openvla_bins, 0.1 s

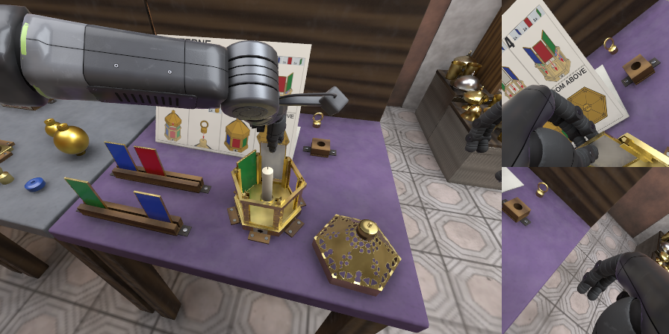R 361 -14 354, 3 72 70, 10 -70 71, 48, tips 15 15 125, 23 78 126, 6 79 126, -10 40 66, -21 39 60. L 47 -46 489, 5 66 75, -23 74 -63, 0, tips 15 -41 123, 24 -53 125, 6 -53 125, -10 -42 56, -22 -42 51. Base. Head 6 32. Camera 451, -3 -72 -70

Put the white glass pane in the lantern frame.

128 128 128 128 128 128 129 128 128 128 128 128 128 128 128 128 128 128 128 128 128 128 128 131 130 128 128 128 0 127 132 131 128 126 129 128 126 129 128 128 128 128 128 128 128 128 128 128 128
